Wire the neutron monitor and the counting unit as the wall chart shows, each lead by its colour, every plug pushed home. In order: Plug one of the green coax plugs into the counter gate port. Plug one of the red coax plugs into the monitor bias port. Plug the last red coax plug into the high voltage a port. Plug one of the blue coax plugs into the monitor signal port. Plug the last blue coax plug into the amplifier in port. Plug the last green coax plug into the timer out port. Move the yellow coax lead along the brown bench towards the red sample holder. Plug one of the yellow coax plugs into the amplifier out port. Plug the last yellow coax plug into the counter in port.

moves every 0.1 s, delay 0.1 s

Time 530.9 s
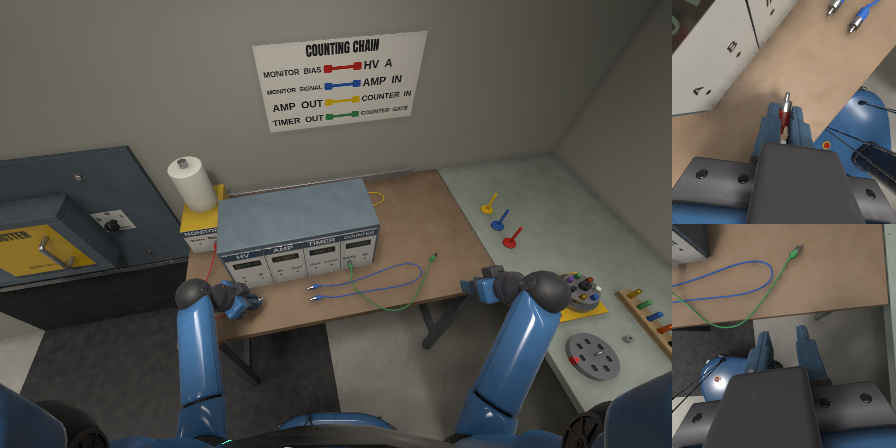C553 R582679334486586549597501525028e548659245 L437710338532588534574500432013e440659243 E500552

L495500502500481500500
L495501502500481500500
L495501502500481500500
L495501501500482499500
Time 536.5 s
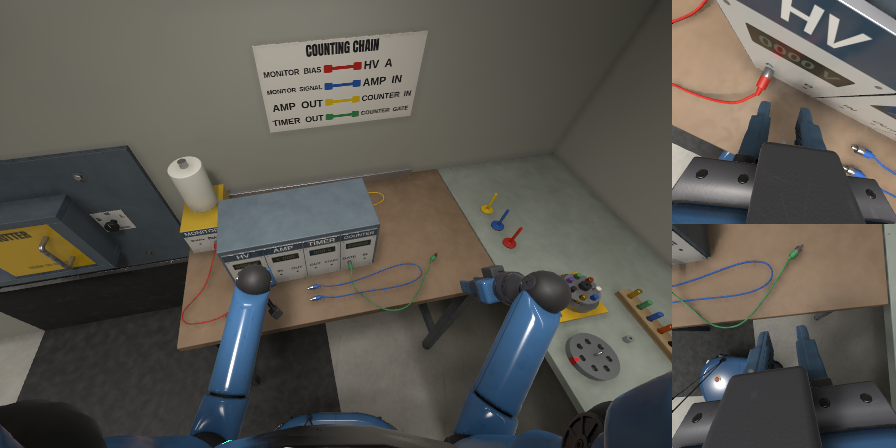C553 R582679334486586549597501525028e548659245 L442703347473589537581500558031e440659247 E500552

L524503502500481500500
L524503501500481500500
L524502502500481500500
L524502502500482499500
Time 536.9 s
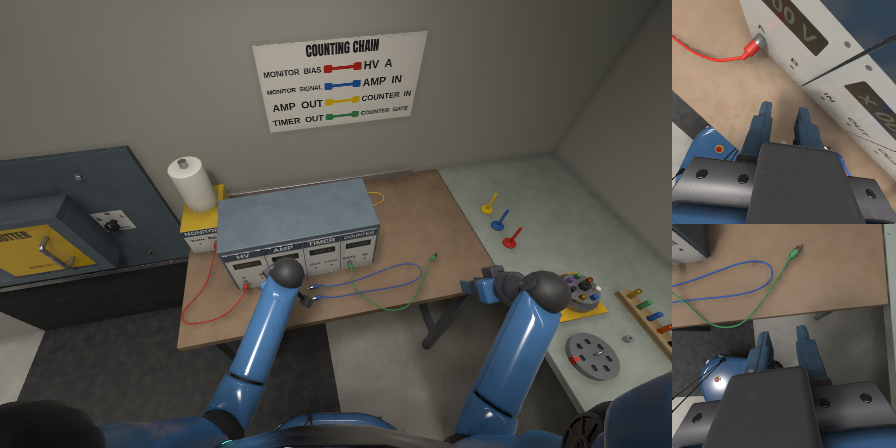C553 R582679334486586549597501525028e548659245 L452703347464588529564501577028e444659256 E500552

L525502502500482499500
L524502502500481500500
L525502502500481500500
L525502501500481499500
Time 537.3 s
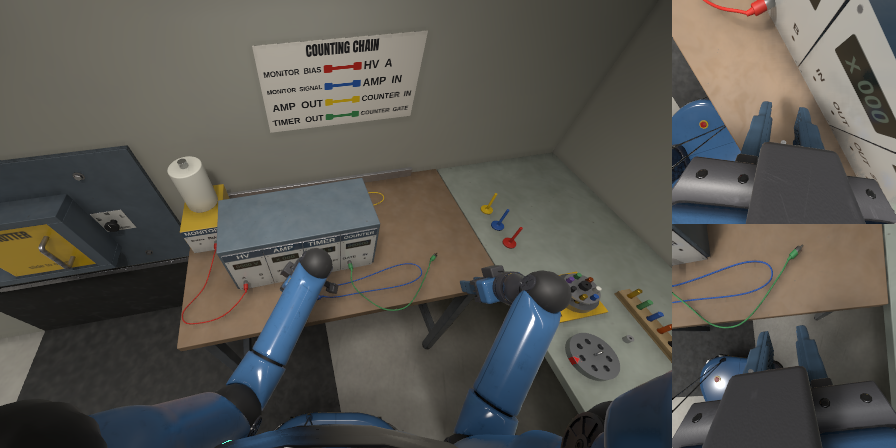C553 R582679334486586549597501525028e548659245 L465703347456588517536500593028e451656266 E500552

L525502501500481499500
L524501502499482500500
L524500502499482500500
L524500501500481499500
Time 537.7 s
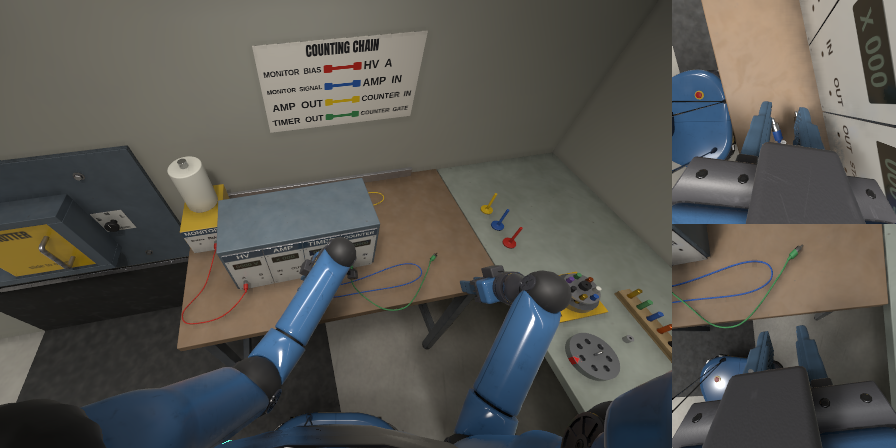C553 R582679334486586549597501525028e548659245 L476703347453588504508500600028e459651277 E500552

L522500501500482499500
L520500501500483500500
L517504501500485500500
L513510501500489499500
